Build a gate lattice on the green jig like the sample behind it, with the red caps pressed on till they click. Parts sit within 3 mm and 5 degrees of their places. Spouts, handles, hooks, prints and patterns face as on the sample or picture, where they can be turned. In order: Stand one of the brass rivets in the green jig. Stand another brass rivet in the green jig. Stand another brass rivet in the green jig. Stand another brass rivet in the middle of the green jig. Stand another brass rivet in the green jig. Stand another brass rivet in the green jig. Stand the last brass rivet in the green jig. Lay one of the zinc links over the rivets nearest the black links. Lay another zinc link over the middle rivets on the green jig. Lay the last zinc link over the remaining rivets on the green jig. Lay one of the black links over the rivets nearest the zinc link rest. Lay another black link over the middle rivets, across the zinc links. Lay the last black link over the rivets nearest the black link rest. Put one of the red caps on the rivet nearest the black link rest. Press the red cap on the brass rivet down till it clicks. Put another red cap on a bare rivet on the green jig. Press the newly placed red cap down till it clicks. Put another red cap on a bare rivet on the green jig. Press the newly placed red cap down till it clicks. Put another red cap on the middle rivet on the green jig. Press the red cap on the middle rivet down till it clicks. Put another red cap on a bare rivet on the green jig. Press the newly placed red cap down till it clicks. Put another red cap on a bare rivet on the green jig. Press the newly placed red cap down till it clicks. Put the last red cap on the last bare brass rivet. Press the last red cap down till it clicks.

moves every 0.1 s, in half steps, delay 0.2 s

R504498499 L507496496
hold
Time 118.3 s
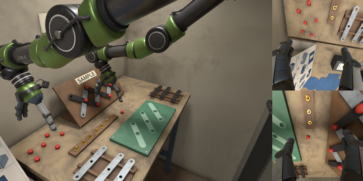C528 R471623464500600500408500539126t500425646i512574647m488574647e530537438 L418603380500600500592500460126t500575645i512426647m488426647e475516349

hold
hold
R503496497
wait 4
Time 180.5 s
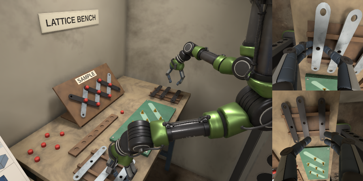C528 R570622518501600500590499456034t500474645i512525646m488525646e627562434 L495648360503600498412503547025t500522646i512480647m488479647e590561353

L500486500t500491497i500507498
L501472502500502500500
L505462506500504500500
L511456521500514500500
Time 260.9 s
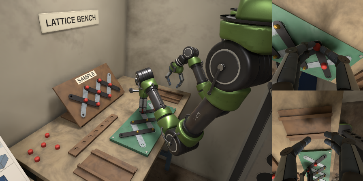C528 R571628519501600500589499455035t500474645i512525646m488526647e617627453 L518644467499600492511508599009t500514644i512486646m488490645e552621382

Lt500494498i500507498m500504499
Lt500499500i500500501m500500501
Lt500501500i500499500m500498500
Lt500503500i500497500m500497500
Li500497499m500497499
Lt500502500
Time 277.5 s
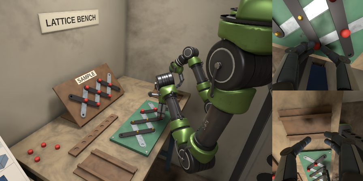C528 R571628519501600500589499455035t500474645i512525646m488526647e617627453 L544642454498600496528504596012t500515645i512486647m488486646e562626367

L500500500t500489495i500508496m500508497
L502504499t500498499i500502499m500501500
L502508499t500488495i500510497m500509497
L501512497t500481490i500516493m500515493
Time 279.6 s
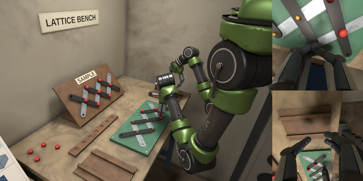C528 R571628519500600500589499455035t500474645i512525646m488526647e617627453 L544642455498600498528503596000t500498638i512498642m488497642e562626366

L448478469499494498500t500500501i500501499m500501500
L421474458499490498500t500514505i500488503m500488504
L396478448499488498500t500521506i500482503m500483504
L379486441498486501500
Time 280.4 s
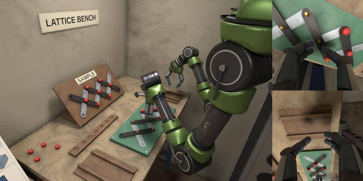C528 R570627519501600500589499455035t500474645i512525646m488526647e617627453 L521638444500600496519504598022t500520645i512481646m488481647e557625366

L364500434498484501500
L362500435498484501500
L365500435498484501500
L365500435496484502500
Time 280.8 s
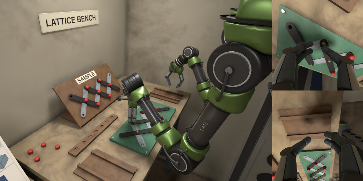C528 R570627519501600500589499455035t500474645i512525646m488526647e617627453 L499638434501600495510505599024t500521645i512480646m488480646e551624367

L363498436496484502500
L362498435496484502500
L362498435498484501500
L364500434498482501500
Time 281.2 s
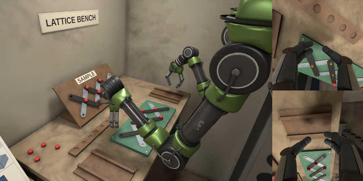C528 R570627519501600500589499455035t500474645i512525646m488526647e617627453 L478639424501600494502506600024t500521645i512480646m488480646e540621369

L365500435498482501500
L365500435498484501500
L365498435498484501500
L366498437498484501500
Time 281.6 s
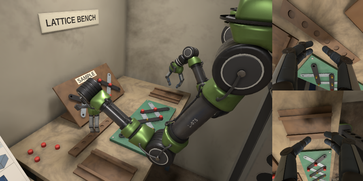C528 R570627519501600500589499455035t500474645i512525646m488526647e617627453 L456639414502600493492507599024t500521645i512480646m488480646e527616369

L368500438498484501500
L377504442498484501500
L397510450498488501500
L421514462498490501500
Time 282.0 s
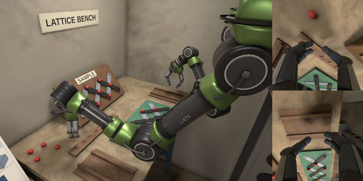C528 R570627519501600500589499455035t500474645i512525646m488526647e617627453 L435639405503600492484508598024t500521645i512480646m488480646e513609368

L451516476
L475514486
L490510494
hold
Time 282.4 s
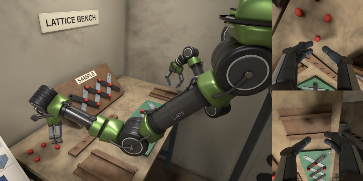C528 R570627519501600500589499455035t500474645i512525646m488526647e617627453 L423641399504600492479509597024t500521645i512480646m488480646e506604367

hold
hold
hold
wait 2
L504498500
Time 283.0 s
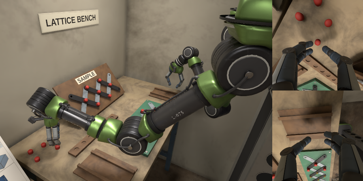C528 R570627519501600500589499455035t500474645i512525646m488526647e617627453 L422642399503600492479509597024t500521645i512480646m488480646e506603367

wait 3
L502504499
L502508499
L502518499501500502500
L501526497
L501532497502500504500
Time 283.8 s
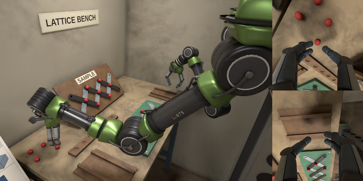C528 R570627519501600500589499455035t500474645i512525646m488526647e617627453 L422643399503600492479509597024t500521645i512480646m488480646e507604367

L501534497
L501528497
L502522499t500496500i500504500m500504500
L502514499t500495500
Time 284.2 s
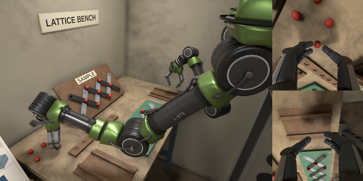C528 R570627519501600500589499455035t500474645i512525646m488526647e617627453 L422648399502600492479508597024t500521645i512480646m488480646e508605366

Lt500495500i500504500m500505500
Lt500495500i500505500m500505500
Lt500495500m500505500
Lt500501500i500499500m500505500
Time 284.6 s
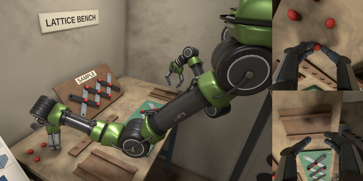C528 R571627519501600500589499455035t500474645i512525646m488526647e617627453 L422650399502600493479508597016t500517645i512484646m488485646e508605366

Lt500501500i500499500m500505500
L501496497t500496499i500504499m500502499
L502486499t500489496i500509497m500505497
L504468500t500483493i500513495m500509495
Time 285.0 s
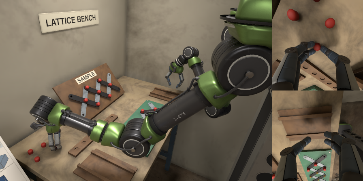C528 R571628519501600500589499455035t500474645i512525646m488526647e617627453 L422650399502600493479508597013t500516645i512484647m488489647e508605366

L509448504t500486494i500511496m500509496
L529440512t500488495i500512496m500508497
L550442521500504500500
L577458534500506500500
